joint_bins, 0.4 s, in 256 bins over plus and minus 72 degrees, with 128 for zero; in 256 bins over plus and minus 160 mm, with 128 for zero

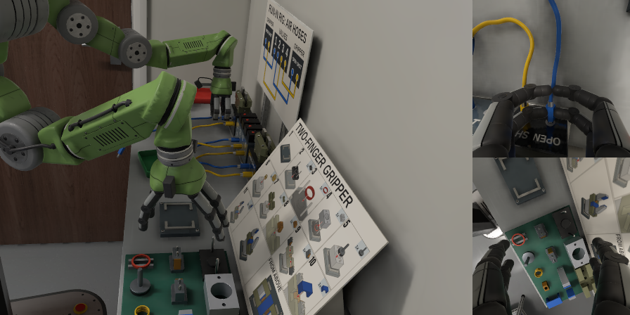R joints 39 -40 81 82 116 161 105, 357 -379 137, 15 4 -99, 85 -52 11, 126, tips 18 -74 147, 18 74 147, -18 74 147, -18 -74 147. L joints 11 45 5 45 147 123 27, 643 268 32, -2 -17 -98, 17 97 -18, 0, tips 19 8 130, 18 -6 130, -18 -12 129, -18 11 129. Torso joints 747. Base. Camera 185 -992 642, 34 80 -49, 94 -34 10

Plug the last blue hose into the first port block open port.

128 128 128 128 128 128 128 255 128 128 128 128 128 128 128 128 128 128 128 128 128 130 127 126 129 126 129 0 128 128 128 128 128 128 128 128 128 128 128 128 128 128 128 128
